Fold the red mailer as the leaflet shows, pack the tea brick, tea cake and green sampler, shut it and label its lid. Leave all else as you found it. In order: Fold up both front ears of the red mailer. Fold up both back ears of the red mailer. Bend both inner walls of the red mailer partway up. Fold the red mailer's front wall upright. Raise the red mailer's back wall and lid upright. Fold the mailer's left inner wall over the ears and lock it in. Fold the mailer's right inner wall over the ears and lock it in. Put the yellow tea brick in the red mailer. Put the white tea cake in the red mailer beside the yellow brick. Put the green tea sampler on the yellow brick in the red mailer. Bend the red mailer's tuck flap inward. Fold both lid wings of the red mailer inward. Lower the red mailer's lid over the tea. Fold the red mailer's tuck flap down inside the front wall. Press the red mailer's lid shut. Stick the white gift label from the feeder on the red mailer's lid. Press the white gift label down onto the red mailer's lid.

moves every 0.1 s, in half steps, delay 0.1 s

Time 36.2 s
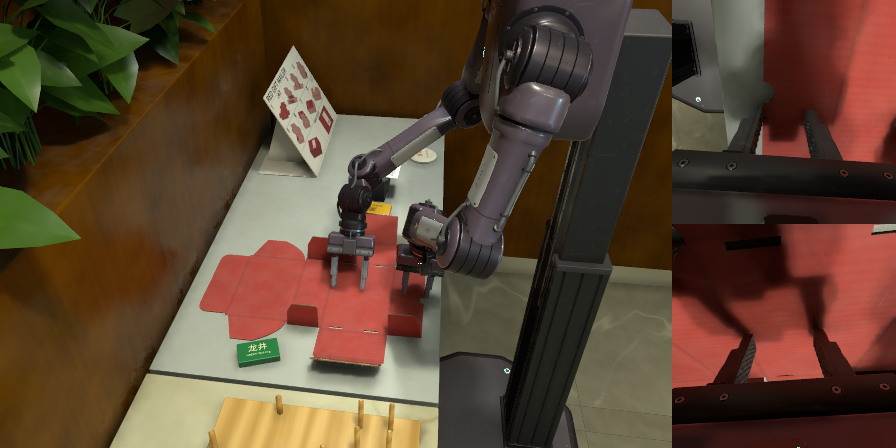C537 R499754523491586450599501483060e569658577 L539755518493600501402493517043e547656441

L480498503
L480494503502498508500
L480488503503498512500
L480484503503498512500
L480484503503498512500
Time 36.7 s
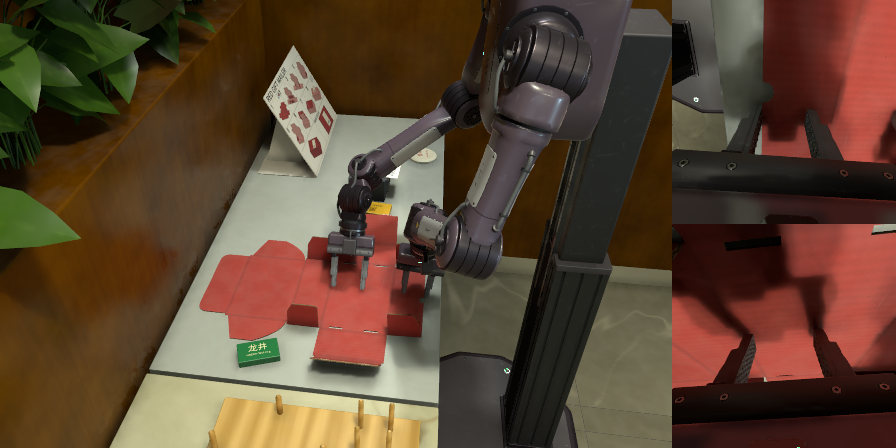C537 R499754523491586450599501483060e569658577 L539754518490599502402490517044e546655440

L480482503502498510500
L478478503502498508500
L476478504
L476478504501498504500
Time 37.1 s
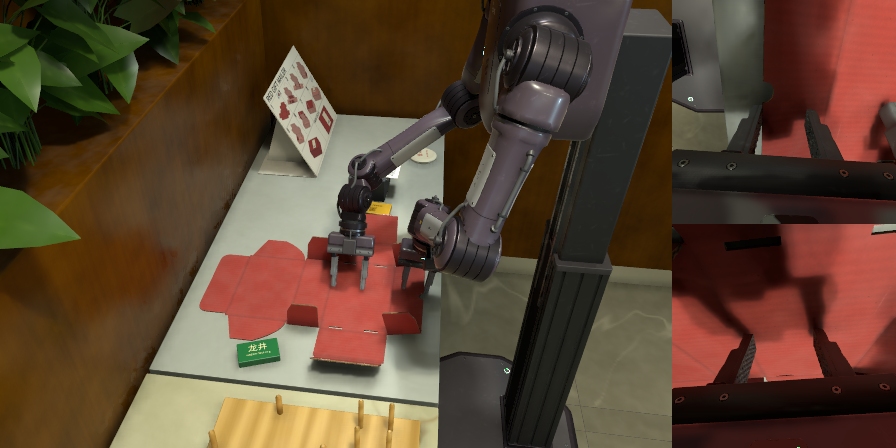C537 R499754523491586450599501483060e569658577 L539750518487599502402487517044e546655438

L476478504500498502500
L478486503
R517518496
L482498502
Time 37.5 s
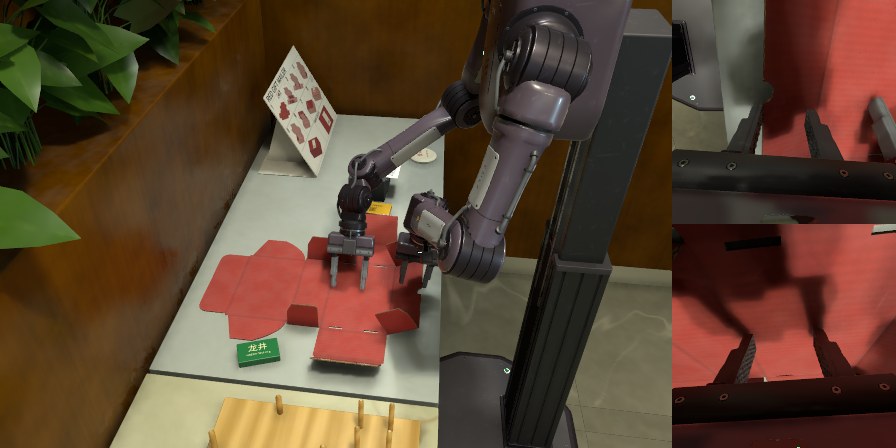C537 R499754523491586450599500483060e569658577 L538747518488599502402488517044e547655437

hold
L482496502
L476486504
R514518497 L470476504
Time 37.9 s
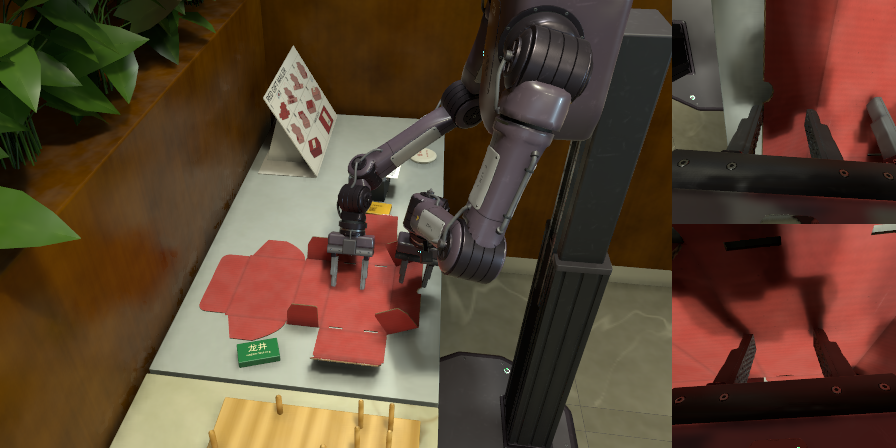C537 R499754523491586450599500483060e569658577 L537746518488599502402488517044e547655437

L466472504507500504500
R512518497 L464472505513500503500e482486478
R510518498 L462474505519500501500
R508518498 L468478504521502501500
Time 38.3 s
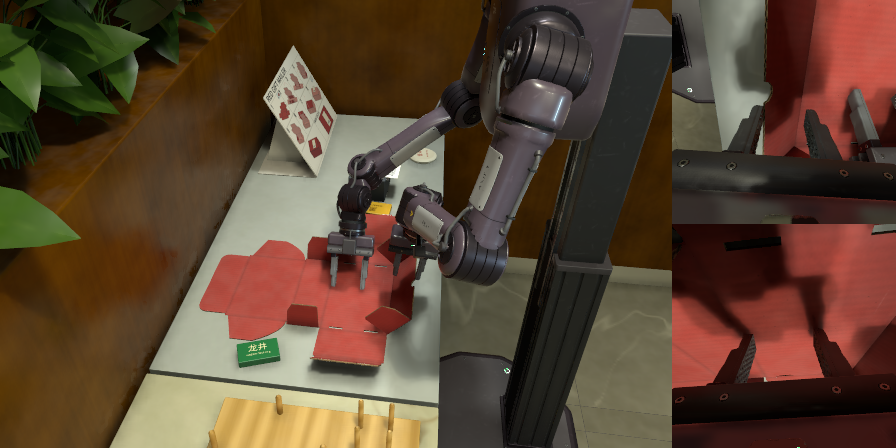C537 R499754523491586450599500483060e568658576 L532740519489599510402487516043e546653433

R506518499 L494482500516502504500
L520486497510502508500
L536500495508500508500
L543522491506500507500
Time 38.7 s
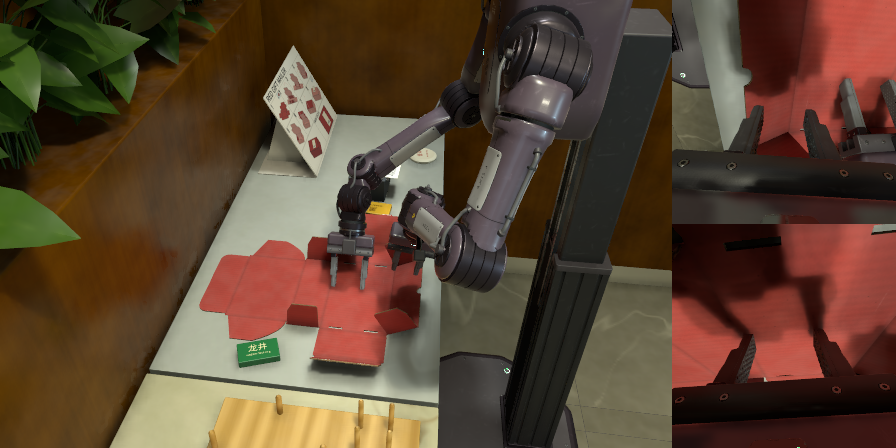C537 R498754523492586450599500483060e568658577 L535738519485597519403482516042e544650426

L539538492505502503500
L529544493504502501500
L517528496
L506510499
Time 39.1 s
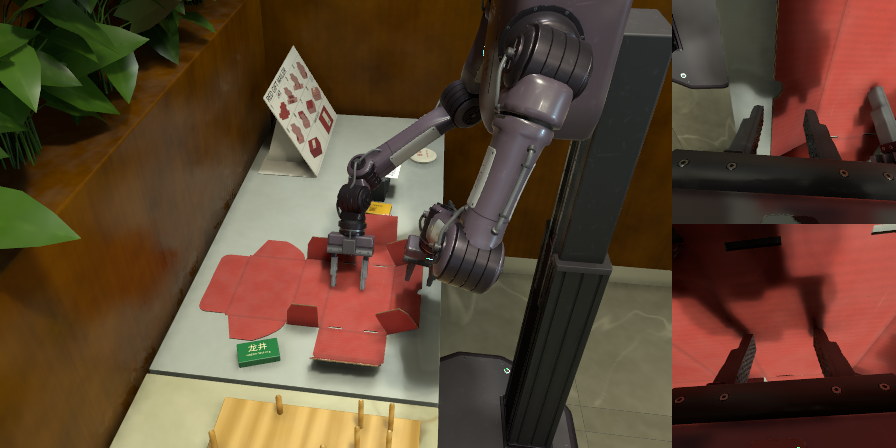C537 R498754523492586450599500483060e568658577 L541745518484596522403480516042e544650427

hold
hold
L498520500504500499500
L492538502509502502500
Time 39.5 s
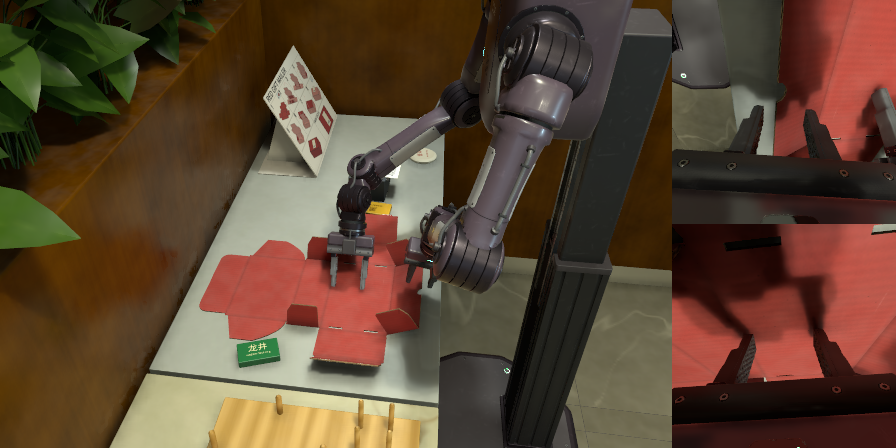C537 R498754523492586450599500483060e568658577 L541748518484596523403480516042e544650427

L484524502511502501500
R508518498 L478498503510502499500
L476480502507502496500
L472468503507502494500
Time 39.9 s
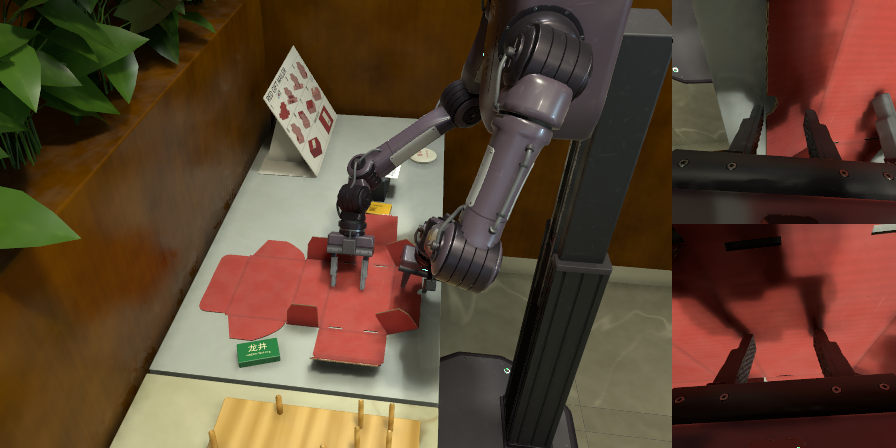C537 R498754523492586450599500483060e568658577 L537749519485594529403480516042e542649426

R510518498 L464464505507500494500
L456468505504500493500
L448476507501500487500
L448486507500500484479
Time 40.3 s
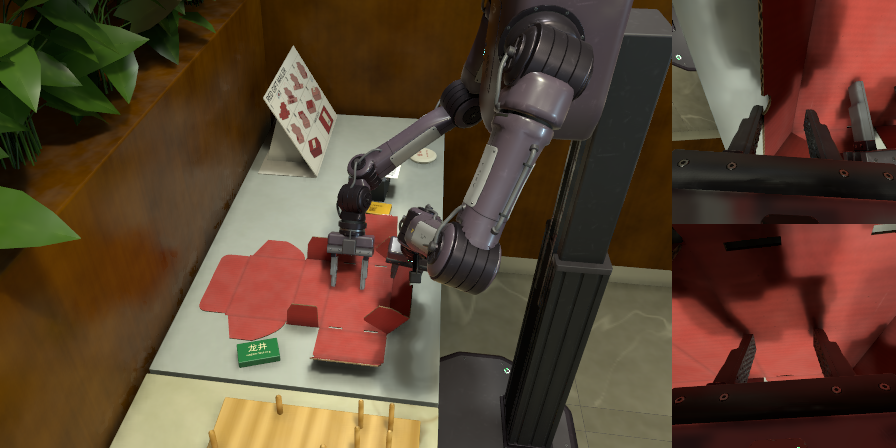C537 R498754523491586450599500483060e568658577 L530742520493594533402487516043e540647424

L462500505507500480500
L480510501515500478460
L495508497513500486460
L501504498505500497460
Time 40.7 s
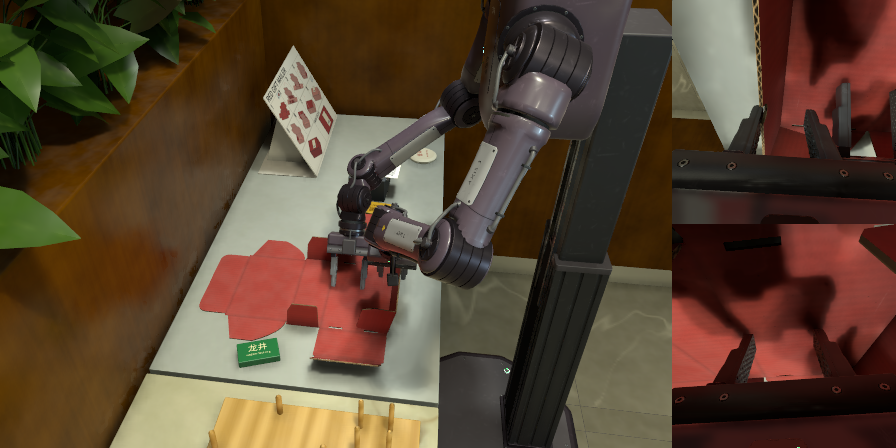C537 R498754523491586450599500483060e568658577 L525742521507591540401500516028e538647426

L501504498500500500472
hold
hold
L500502498500500500500
hold
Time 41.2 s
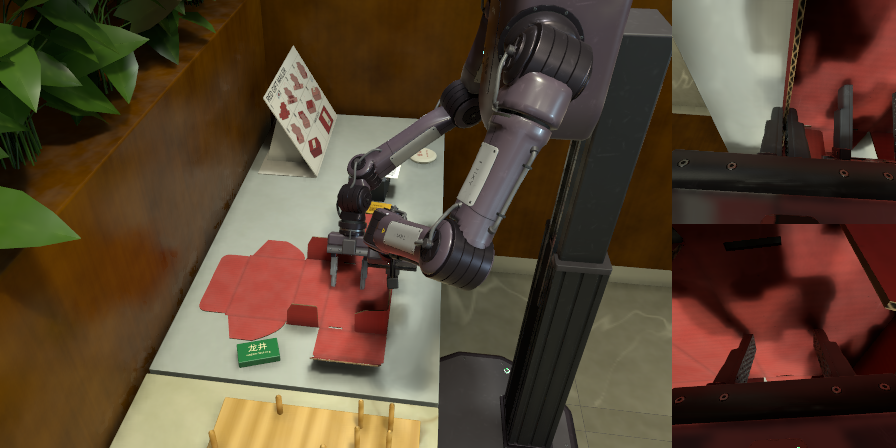C537 R498754523491586450599500483060e568658577 L526743520506591540401500516003e538647425

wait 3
R508516498 L500508500e492500502
R506512499504500499514 L500512498e493500506
R501492506508500498500 L500518498
R494474516513500495532 L500522498
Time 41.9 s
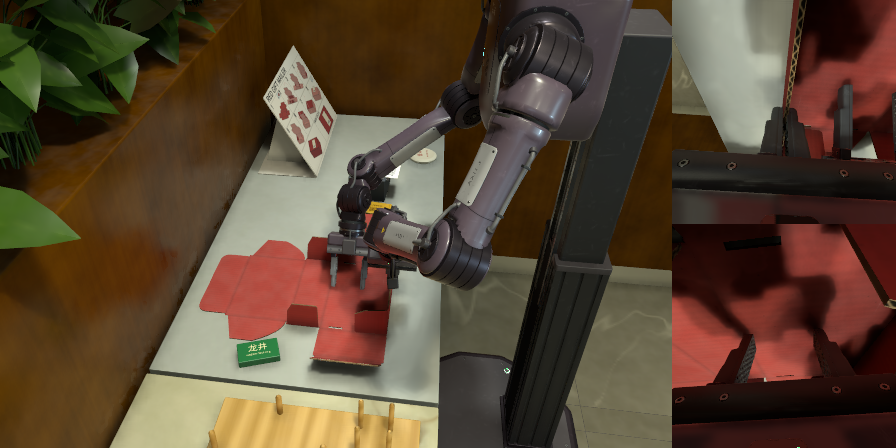C537 R499754523492587451599500483062e569658577 L525743520507591540401500516003e538646426

R469464533521500493500
R449470550531498492540 L501522498
R444482555534498489536
R450492556534500489524
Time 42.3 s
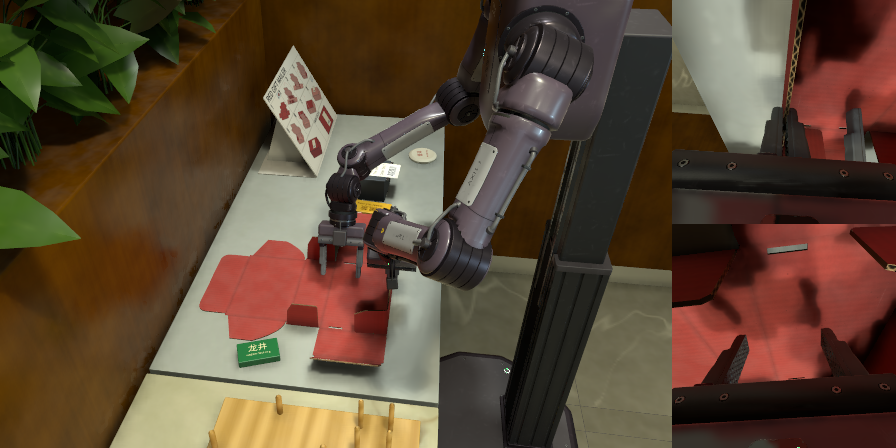C537 R491748531497595469599498484090e560655577 L525743520507591541401500516003e538646425

R461498551534498489500
R472502551532498490500
R486502551525498494500
R497504552517500496500
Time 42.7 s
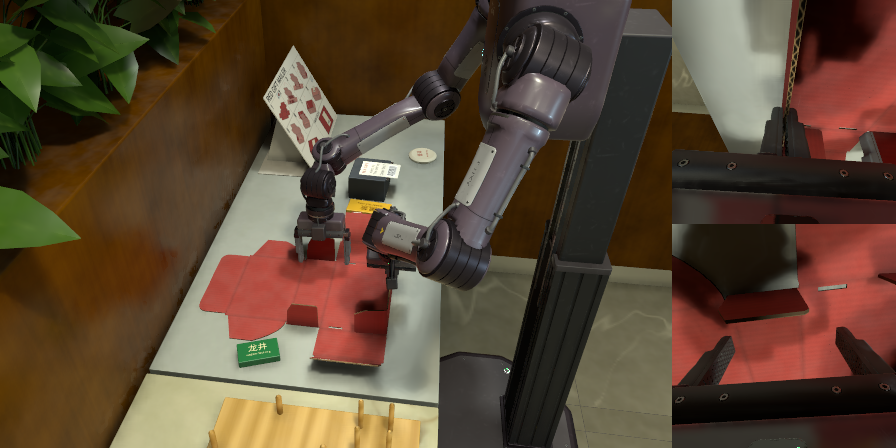C537 R483747542505600493598494483107e549650575 L525743520507591541401500516003e538646426

R507504546510500498500
R511502534
R509500518
R503500505
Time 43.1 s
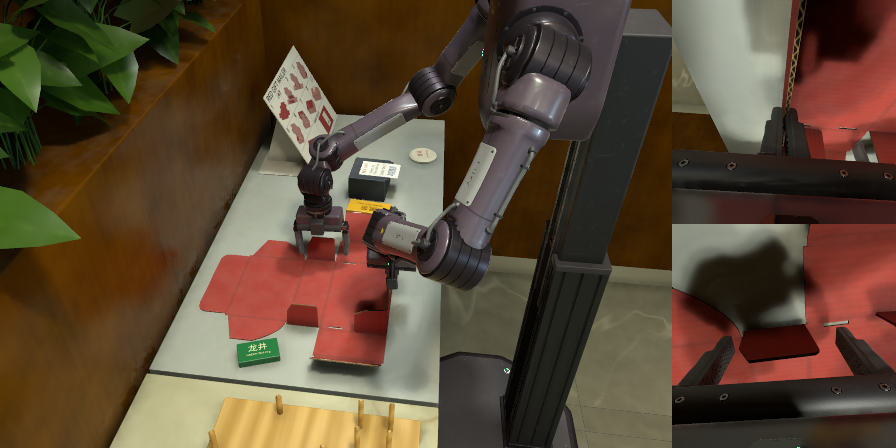C537 R484748551507600499598493483107e550650578 L525743520507591541401500516003e538646425

hold
hold
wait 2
R498500500
hold
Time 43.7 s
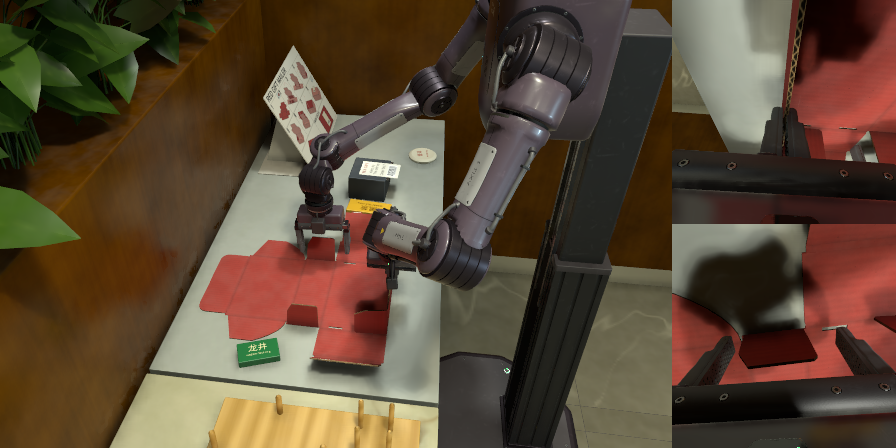C537 R484748551507600499598493483107e550650578 L525743520507591541401500516003e538646425

R500500502
hold
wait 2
R512500499
R522500498500498498500
